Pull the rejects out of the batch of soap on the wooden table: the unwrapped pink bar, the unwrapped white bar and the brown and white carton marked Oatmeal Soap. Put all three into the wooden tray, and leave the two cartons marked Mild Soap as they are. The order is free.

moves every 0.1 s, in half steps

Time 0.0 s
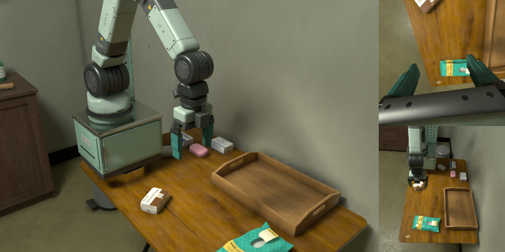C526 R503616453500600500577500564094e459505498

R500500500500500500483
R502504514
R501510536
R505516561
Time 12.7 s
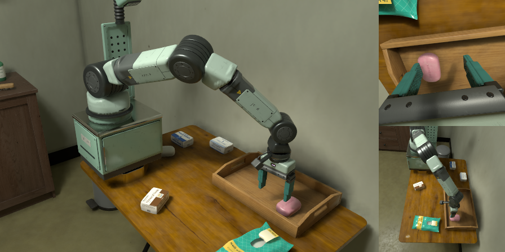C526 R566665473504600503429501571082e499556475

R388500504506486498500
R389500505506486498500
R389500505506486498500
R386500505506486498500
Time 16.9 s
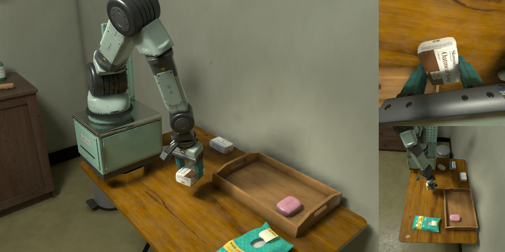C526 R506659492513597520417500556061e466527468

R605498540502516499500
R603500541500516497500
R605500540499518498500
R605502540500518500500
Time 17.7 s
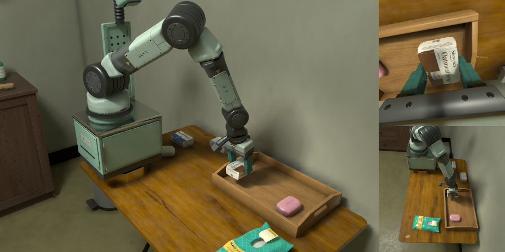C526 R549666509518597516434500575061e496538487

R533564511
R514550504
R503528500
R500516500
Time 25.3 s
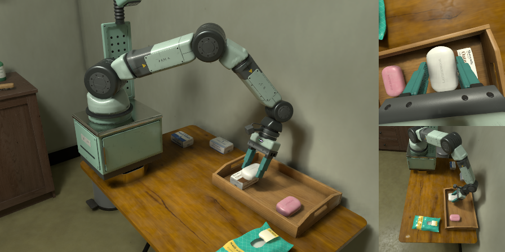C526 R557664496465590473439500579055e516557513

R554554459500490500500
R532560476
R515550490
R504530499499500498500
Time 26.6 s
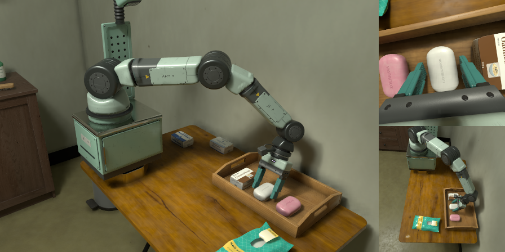C526 R565678490467590472435500576074e520575511

hold
R498488501
R498468501
R500442500500500500519
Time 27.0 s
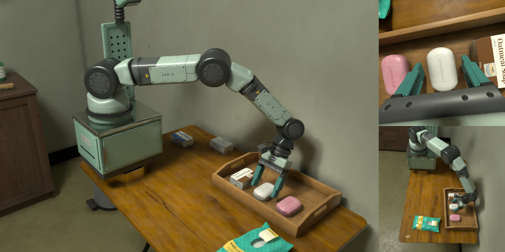C526 R565674490467590472435500576075e520572511

R500418500
R502404499
R500400500
R500412500
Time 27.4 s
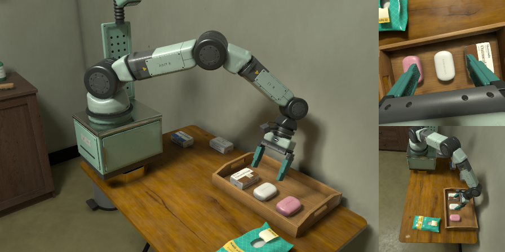C526 R565655490467590472435500576094e516558511

R500432500
R499462498
R500486500
R500498500
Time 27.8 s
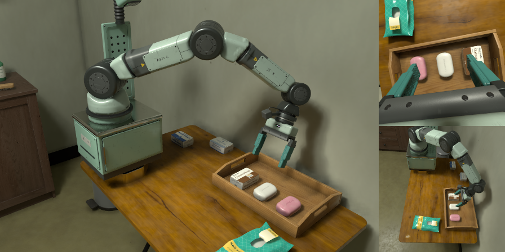C526 R565645490466590472435500576094e514552511

hold
R500500500
hold
hold
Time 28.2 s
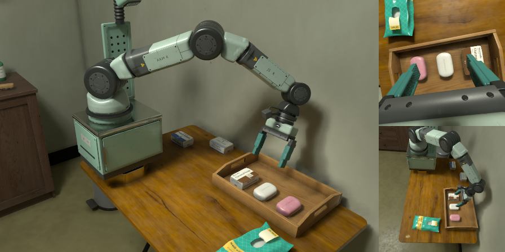C526 R565645490466590472435500576094e514552511

hold
hold
hold
hold
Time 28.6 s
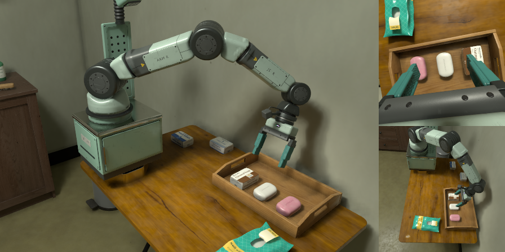C526 R565645490466590472435500576094e514552511

done
